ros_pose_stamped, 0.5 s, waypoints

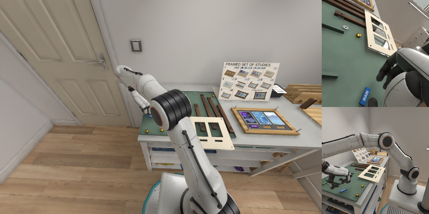R 508 320 56, 0 -1 -100, -38 -93 1, 27, tips 23 32 154, 23 100 156, 9 62 106, -14 57 94, -30 55 84. Base. Camera 22 170 609, 70 10 -71, 15 -99 0
pose: {position: {x: 0.5075, y: 0.3197, z: 0.0563}, orientation: {x: 0.981, y: -0.193, z: 0.001, w: 0.007}}
gripper: {position: 0.0275}
thumb: {thumb_x: 0.0229, thumb_y: 0.0322, thumb_z: 0.1544}
index: {index_x: 0.0233, index_y: 0.1004, index_z: 0.1564}
middle: {middle_x: 0.0089, middle_y: 0.0617, middle_z: 0.1055}
ring: {ring_x: -0.0137, ring_y: 0.0569, ring_z: 0.0942}
little: {little_x: -0.0304, little_y: 0.0552, little_z: 0.0842}
base: {forward: 0.0000, left: 0.0000, turn_left: 0.000}

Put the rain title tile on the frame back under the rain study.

pose: {position: {x: 0.5093, y: 0.3198, z: 0.0031}, orientation: {x: 0.982, y: -0.189, z: 0.004, w: 0.004}}
gripper: {position: 0.0273}
thumb: {thumb_x: 0.0228, thumb_y: 0.0322, thumb_z: 0.1544}
index: {index_x: 0.0239, index_y: 0.1003, index_z: 0.1563}
middle: {middle_x: 0.0089, middle_y: 0.0617, middle_z: 0.1056}
ring: {ring_x: -0.0140, ring_y: 0.0570, ring_z: 0.0947}
little: {little_x: -0.0301, little_y: 0.0552, little_z: 0.0841}
base: {forward: 0.0001, left: 0.0000, turn_left: 0.000}
